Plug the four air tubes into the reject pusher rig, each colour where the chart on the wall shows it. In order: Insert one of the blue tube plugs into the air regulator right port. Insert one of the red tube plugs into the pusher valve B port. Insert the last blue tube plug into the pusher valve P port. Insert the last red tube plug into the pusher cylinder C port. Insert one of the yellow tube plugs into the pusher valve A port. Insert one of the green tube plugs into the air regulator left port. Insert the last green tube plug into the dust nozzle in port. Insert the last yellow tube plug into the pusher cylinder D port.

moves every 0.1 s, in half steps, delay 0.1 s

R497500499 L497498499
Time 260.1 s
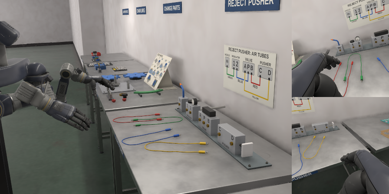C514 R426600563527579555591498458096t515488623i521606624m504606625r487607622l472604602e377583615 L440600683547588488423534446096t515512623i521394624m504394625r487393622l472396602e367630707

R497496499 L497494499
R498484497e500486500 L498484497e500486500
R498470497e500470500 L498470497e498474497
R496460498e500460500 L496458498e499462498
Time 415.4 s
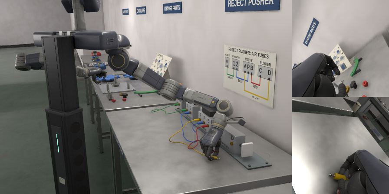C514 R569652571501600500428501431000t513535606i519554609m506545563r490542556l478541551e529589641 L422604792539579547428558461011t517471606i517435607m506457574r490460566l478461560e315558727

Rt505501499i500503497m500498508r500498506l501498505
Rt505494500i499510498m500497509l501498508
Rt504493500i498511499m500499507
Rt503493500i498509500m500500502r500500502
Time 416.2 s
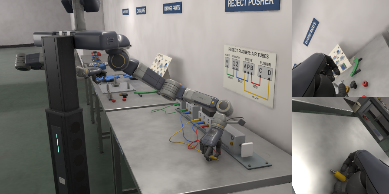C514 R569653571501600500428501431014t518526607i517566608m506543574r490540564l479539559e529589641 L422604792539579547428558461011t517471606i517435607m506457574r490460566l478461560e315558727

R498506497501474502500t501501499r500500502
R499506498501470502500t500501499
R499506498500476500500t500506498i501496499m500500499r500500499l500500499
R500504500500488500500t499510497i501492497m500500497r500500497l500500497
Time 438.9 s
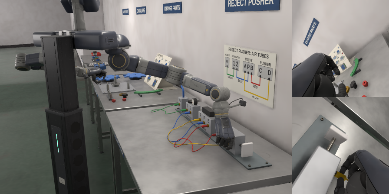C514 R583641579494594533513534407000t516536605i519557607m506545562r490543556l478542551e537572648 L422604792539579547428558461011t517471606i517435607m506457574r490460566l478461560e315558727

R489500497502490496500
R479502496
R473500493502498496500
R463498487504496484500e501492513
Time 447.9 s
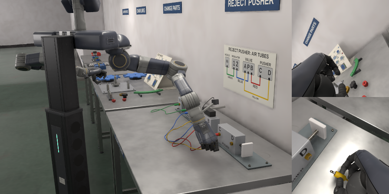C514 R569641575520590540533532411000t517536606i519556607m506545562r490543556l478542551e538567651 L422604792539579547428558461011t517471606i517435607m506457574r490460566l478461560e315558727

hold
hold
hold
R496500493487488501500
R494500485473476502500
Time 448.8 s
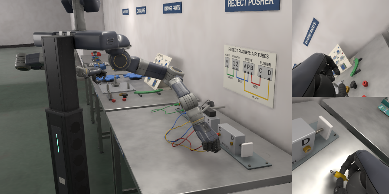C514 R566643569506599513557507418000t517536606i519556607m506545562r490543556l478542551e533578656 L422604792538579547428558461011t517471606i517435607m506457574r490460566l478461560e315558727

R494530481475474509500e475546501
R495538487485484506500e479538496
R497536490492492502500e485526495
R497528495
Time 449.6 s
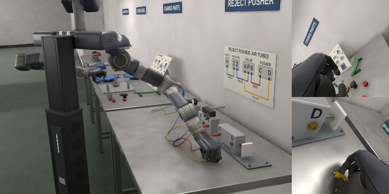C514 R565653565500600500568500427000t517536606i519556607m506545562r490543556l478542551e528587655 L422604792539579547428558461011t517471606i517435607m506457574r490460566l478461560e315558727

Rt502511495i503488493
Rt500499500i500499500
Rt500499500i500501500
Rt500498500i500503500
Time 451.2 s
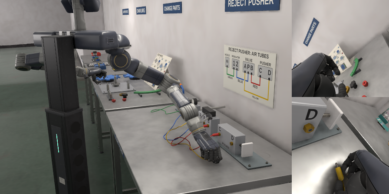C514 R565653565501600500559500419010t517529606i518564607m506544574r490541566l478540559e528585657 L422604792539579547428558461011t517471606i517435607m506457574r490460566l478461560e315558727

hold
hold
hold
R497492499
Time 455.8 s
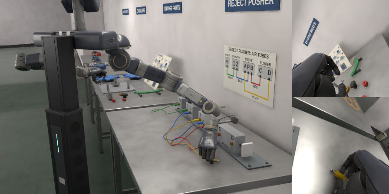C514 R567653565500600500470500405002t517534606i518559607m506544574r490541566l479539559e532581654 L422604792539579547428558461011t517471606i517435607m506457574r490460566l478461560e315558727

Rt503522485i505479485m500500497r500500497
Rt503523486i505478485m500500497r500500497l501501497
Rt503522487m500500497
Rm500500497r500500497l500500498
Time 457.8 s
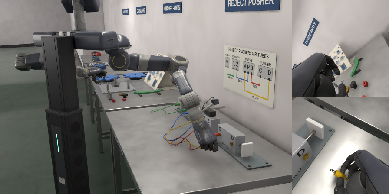C514 R568641575520590540532532411000t517537605i519558607m507545562r490543556l478541551e540561649 L422604792539579547428558461011t517471606i517435607m506457574r490460566l478461560e315558727

R498498501500498500500
R497498499
hold
R502500499
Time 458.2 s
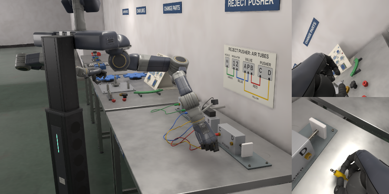C514 R568641575520589540534532412000t517537605i519558607m507545562r490543556l478541551e540561648 L422604792538579547428558461011t517471606i517435607m506457574r490460566l478461560e315558727

R509500504500502507500
R517500506497504515500
R523498508496504521500
R523498508495504524500
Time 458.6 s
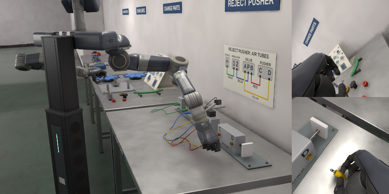C514 R570641576515591539531533411000t517537605i519558607m507545562r490543556l478541551e540561650 L422604792539579547428558461011t517471606i517435607m506457574r490460566l478461560e315558727

R525498507493504525500
R525498507493502525500
R525498507494502522500e500506493
R521498504496504516500
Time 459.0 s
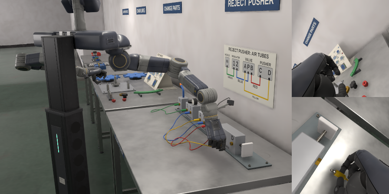C514 R576641577499594535522534409000t517537605i519558607m507545562r490543556l478541551e539564651 L422604792539579547428558461011t517471606i517435607m506457574r490460566l478461560e315558727

R518498503
R515500503
R514500504
R510500501t504521487i506477482
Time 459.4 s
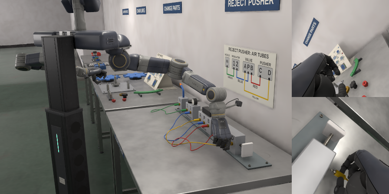C514 R580641578492594533518534408000t517537605i519558607m507545562r490543556l478541551e539564650 L422604792538579547428558461011t517471606i517435607m506457574r490460566l478461560e315558727

R504500500
R502502499
R500504500
R502502499
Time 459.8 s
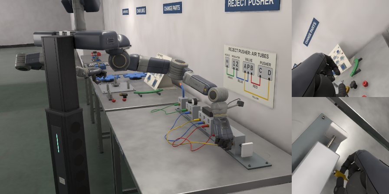C514 R582642579492594533518534408000t518537605i519557607m507545562r490543556l478541551e539565649 L422604792539579547428558461011t517471606i517435607m506457574r490460566l478461560e315558727

R503498501
R506494503499502503500
R509494504499506503500
R510498506499506503500
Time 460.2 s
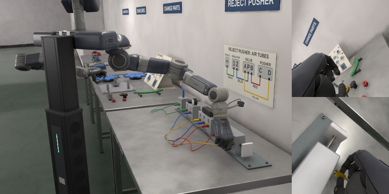C514 R582641578492594533516534407000t517537605i519557607m507545562r490543556l478541551e539565648 L422604792539579547428558461011t517471606i517435607m506457574r490460566l478461560e315558727

hold
R509498504
hold
hold
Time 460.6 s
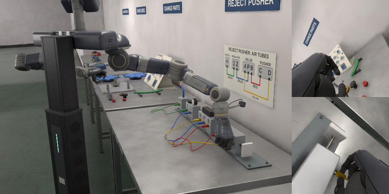C514 R582641579491594533513534407000t517537605i519558607m507545562r490543556l478541551e539566648 L422604792539579547428558461011t517471606i517435607m506457574r490460566l478461560e315558727

R503498501501498497500
R497498499501496495500
R496500498
R495500499
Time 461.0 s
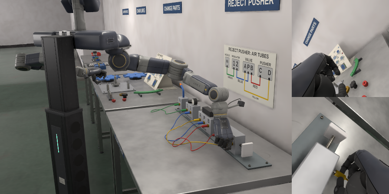C514 R582641579493594533515534407000t518537605i519557607m507545562r490543556l478541551e539565649 L422604792538579547428558461011t517471606i517435607m506457574r490460566l478461560e315558727

R495498499
hold
hold
hold
hold
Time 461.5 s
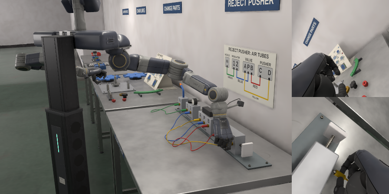C514 R581641578493594533516534407000t518537605i519557607m507545562r490543556l478541551e539565649 L422604792538579547428558461011t517471606i517435607m506457574r490460566l478461560e315558727

R497498499500494500500
R497496499500490500500
R500496500
R502498499t504521488i506477481
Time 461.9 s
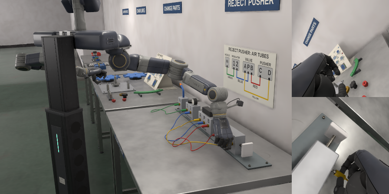C514 R581641578491594533520534408000t518537605i519557607m507545562r490543556l478541551e539565649 L422604792539579547428558461011t517471606i517435607m506457574r490460566l478461560e315558727

R500500500
hold
R500500500
R501500497
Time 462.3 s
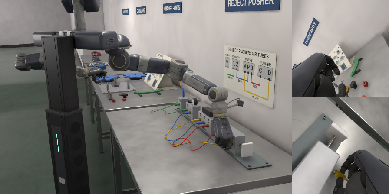C514 R582641579491594533520534408000t518536605i519557607m507545562r490543556l478541551e539565649 L422604792539579547428558461011t517471606i517435607m506457574r490460566l478461560e315558727

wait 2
R500498500
hold
R503498501
R504498502501502502500
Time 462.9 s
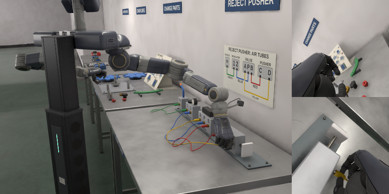C514 R582641578491594533520534408000t518536605i519557607m507545562r490543556l478541551e539565649 L422604792539579547428558461011t517471606i517435607m506457574r490460566l478461560e315558727

R505498501499506503500
R508500502499508503500
hold
hold
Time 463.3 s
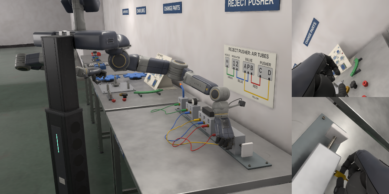C514 R583641579491594533516534407000t517536605i519557607m507545562r490543556l478541551e539566648 L422604792539579547428558461011t517471606i517435607m506457574r490460566l478461560e315558727

R513498502499506503500
R518496503499512505500
R522496506498514508500e503496485
R523498508498516508500
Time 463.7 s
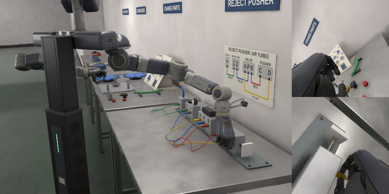C514 R584641579490594533510534406000t516537605i519557607m507545562r490543556l478541551e539566647 L422604792539579547428558461011t517471606i517435607m506457574r490460566l478461560e315558727

R526498508499516505500
R528498509499512505500t506522485i505478484
R528498509500500500500
R526500508500488493500
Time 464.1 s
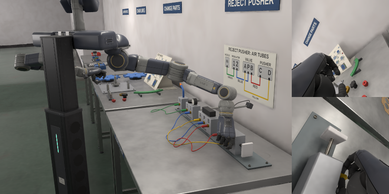C514 R584640579488594533496532405000t513537605i519557607m507545562r490543556l478541551e539567643 L421604792539579547429558461011t517471606i517435607m506457574r490460566l478461560e315558727

R526500508500488493500
hold
hold
R516500507503488494500t507516490i504482488
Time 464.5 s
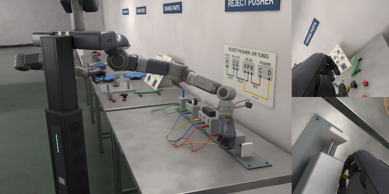C514 R585641579489594532501532405000t512538604i518558608m507545562r490543556l478541551e539567644 L421604792539579547429558461011t517471606i517435607m506457574r490460566l478461560e315558727

R505502504503480489500t502506497i501493497
R497502502503478489500t500499500i500500501
R488502500504478491500t499498500i500501500
R482502497501486495500t499497501i500502499e500490512
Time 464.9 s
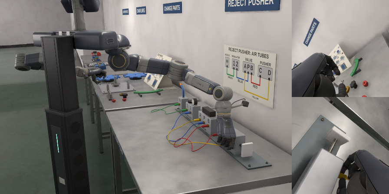C514 R585641579492594533513534407000t512537605i518559608m507545562r490543556l478541551e539566648 L422604792538579548428558461011t517471606i517435607m506457574r490460566l478461560e315558727

R475500493t499498500e501492509
R474500492t500499499
R480500493t500500499
R486500496t503499500m500499504r500499502l500500502
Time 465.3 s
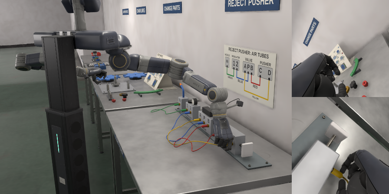C514 R581642578492594533519534408004t511534605i518561608m507545562r490543556l478541551e539564649 L422604792538579547428558461011t517471606i517435607m506457574r490460566l478461560e315558727

Rt504499501i500501500m500499506r500498506l500499503
Rt505499501m500500507l501498506
Rt503499501m500500506r500499503
R499498498t502503501i500496500m500500506r500500505l501499505
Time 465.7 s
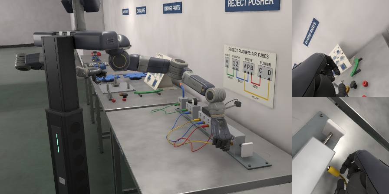C514 R579642578492594533519534408005t516533605i518562608m507544569r490541562l479540556e539564650 L422604792538579547428558461011t517471606i517435607m506457574r490460566l478461560e315558727

Rt501504501
R498498501i501495500l500500502
R498498501i501495500r500500501
Rt500501500i500495500
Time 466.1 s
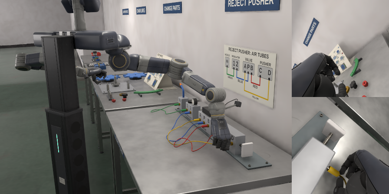C514 R579642578492594533519534408000t517536606i518558608m507544574r490540566l479539559e539564650 L422604792539579547428558461011t517471606i517435607m506457574r490460566l478461560e315558727

Rt500501500i500495500
Rt500502500i500495500
R502498499500502500500t500504500i501495499
R504498500501506502500t500505499i501495498
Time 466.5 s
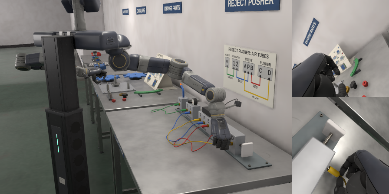C514 R579641578492594533519534408000t517537607i519553608m507544574r490540566l479539559e539564650 L422604792539579547428558461011t517471606i517435607m506457574r490460566l478461560e315558727

R510500501500512504500t500506499i500499499
R516498504499516505500t501506496i501494496m500500499r500500499l500500499
R520498507499518505500t502511493i502488493m500500497r500500497l500500497
R523498508499518505500t504514490i503484489l501500497
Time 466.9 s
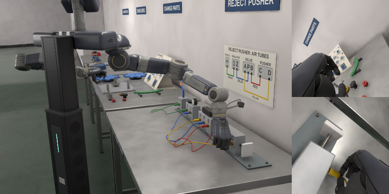C514 R580641578492594533508534406000t515539607i519554609m507544573r490540565l479539559e539566648 L422604792539579547428558461011t517471606i517435607m506457574r490460566l478461560e315558727

R527498510498516504500m500500497r500500497
R531496514498514504500m500500497r500500497l501501498
R531496514499508503500i503485490m500500497l501500498
R529498514m500500497r500500497l500500498
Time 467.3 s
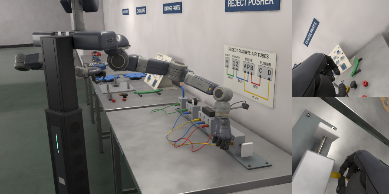C514 R581641577492594533495533406000t514541606i520553609m507544570r490540562l479539556e539567646 L421604792539579547429558461011t517471606i517435607m506457574r490460566l478461560e315558727

Rm500500497l500500498
Rm500500497r500501497l500500498
Rt507514492i504483489m500500497l500501498
R526498513500492496500t507515491i504483488m500500497r500501498
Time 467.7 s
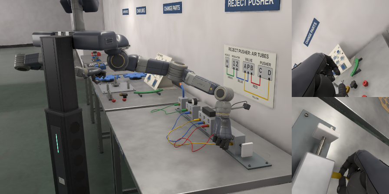C514 R581641578492594533492533406000t513541605i519553609m507544565r490541558l479540553e539567645 L421604792539579548429558461011t517471606i517435607m506457574r490460566l478461560e315558727

R525496511500490496500i504482487m500501498l500501499
R528496512502496499500t507515490r499501499l500501499
R531498514500502500500
R532498516500502500500
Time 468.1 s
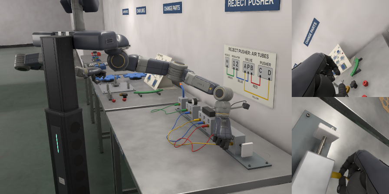C514 R581641578492594533494533406000t513542606i519553609m507545563r490541557l478541552e539567645 L421604792539579548429558461011t517471606i517435607m506457574r490460566l478461560e315558727

R532498519500500500500r500501499
R533498518500500500500
R535498517500500500500
hold
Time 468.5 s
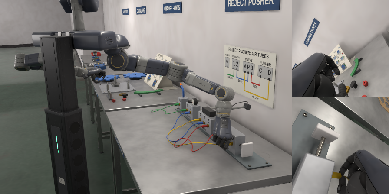C514 R581641578491594533490532406000t513542605i519553609m507545563r490542556l478541551e539567645 L421604792539579548429558461011t517471606i517435607m506457574r490460566l478461560e315558727

hold
R516502512503470489500t508516489i505480485e500486523
R498504508505450481500e500478539
R495504507502464487500i505480485
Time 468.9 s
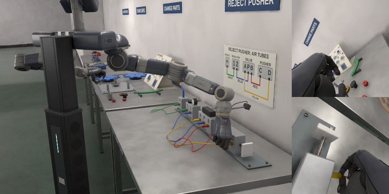C514 R581641578492594534497534406000t513543605i519553608m507545563r490543556l478541551e539566646 L421604792539579548429558461011t517471606i517435607m506457574r490460566l478461560e315558727

R500502507t506516489
R507498508498500501500
R513496511499510503500
R519496512499516505500
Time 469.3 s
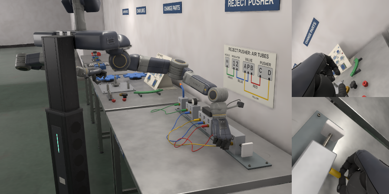C514 R580642578492594533512534407000t514543605i519551607m507545563r490543556l478541551e539565649 L422604792538579548428558461011t517471606i517435607m506457574r490460566l478461560e315558727

R523496512499516505500
R529496514499514505500
R534496515499514505500
R539496517498516504500
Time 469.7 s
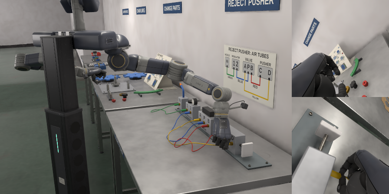C514 R580641578491594533497533406000t514543605i519551607m507545563r490543556l478541551e539567647 L421604792539579547429558461011t517471606i517435607m506457574r490460566l478461560e315558727

R543496519498514504500t507516489
R538498518499506503500
Ri505480485
hold
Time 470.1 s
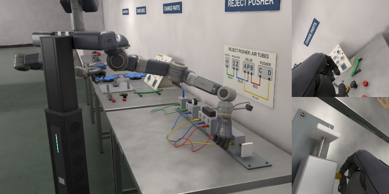C514 R582641578491594533484531406000t512545605i519552608m507545563r490543556l478541551e539567643 L421604792539579548429558461011t517471606i517435607m506457574r490460566l478461560e315558727

hold
R523498512502478492500
R511498507505460485500e499484531
R499500503504456484500e499482531
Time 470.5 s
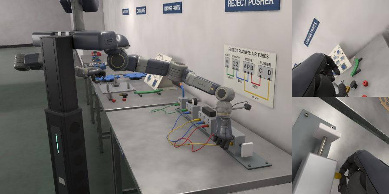C514 R581641578492594534499534406000t513544605i519551608m507545563r490543556l478541551e539566647 L421604792539579548429558461011t517471606i517435607m506457574r490460566l478461560e315558727

R490500499501458486500t508516488
R490498499500474493500
R491496501499490498500
hold
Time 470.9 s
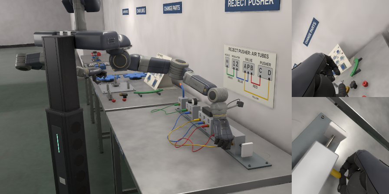C514 R581642578492594533519534408000t513544605i519550607m507545563r490543556l478541551e539564649 L423604792538579548428558461011t517471606i517435607m506457574r490460566l478461560e315558727

R491498501500498500500
R491498501
R496496500500500500500
hold
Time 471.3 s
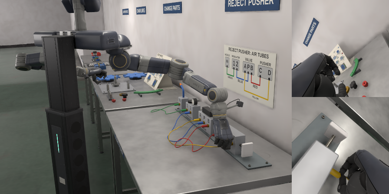C514 R581642578492594533519534408000t513544605i519550607m507545563r490543556l478541551e539565649 L422604792538579548428558461011t517471606i517435607m506457574r490460566l478461560e315558727

hold
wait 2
Rt507512491i503487489m500500501r500500501l500500501
Rt505499498i500500497m500500502r500499504l501498503
Rt504488501i498513500m500499506r500498508l501498504
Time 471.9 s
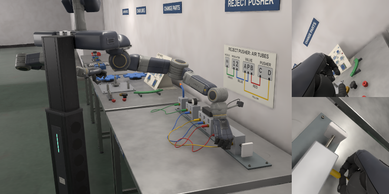C514 R581642578492594533519534408000t514542605i519550607m507545564r490542558l478541552e539565649 L422604792538579547428558461011t517471606i517435607m506457574r490460566l478461560e315558727

Rt504485503i498515501m499499510r500499505l501498507
Rt503485503i498515501
Rt501493501i499506501r500500502
Rt500499499i500501500m500500502
